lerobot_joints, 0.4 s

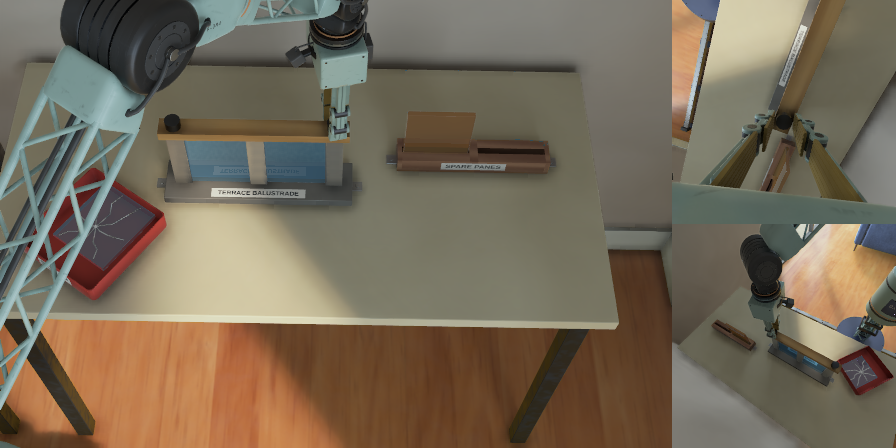R joints 35 46 81 0 53 40, 764 -522 223, 0 0 -100, 97 25 0, 38. Torso joints 161. Camera -313 -532 1614, 52 0 -85, 2 -100 1
{"j1.pos": 35.4, "j2.pos": 46.0, "j3.pos": 80.9, "j4.pos": 0.1, "j5.pos": 53.2, "j6.pos": 40.3, "grip.pos": 21, "t1.pos": 161.0}

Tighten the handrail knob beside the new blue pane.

{"j1.pos": 35.4, "j2.pos": 45.9, "j3.pos": 81.1, "j4.pos": 0.0, "j5.pos": 53.0, "j6.pos": 2.7, "grip.pos": 21, "t1.pos": 160.9}
